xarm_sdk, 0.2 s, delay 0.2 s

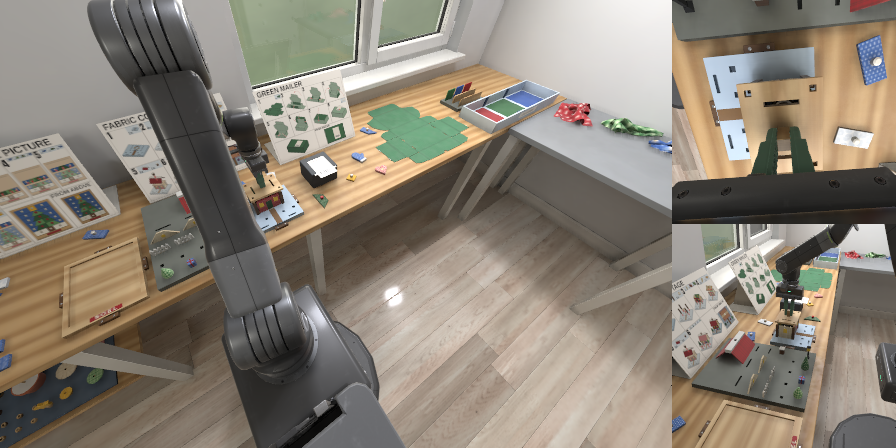R 565 -159 120, 0 0 -100, 100 0 0, 13. Base. Camera -106 -41 706, 51 -33 -80, -54 -84 0
arm.set_servo_cartesian([564.9, -159.3, 120.3, -179.9, -0.3, 90.0])
arm.set_gripper_position(101)
base.move(0.0, 0.0, 0.0)

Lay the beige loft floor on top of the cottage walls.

arm.set_servo_cartesian([564.9, -157.4, 120.6, -179.9, -0.3, 90.0])
arm.set_gripper_position(26)
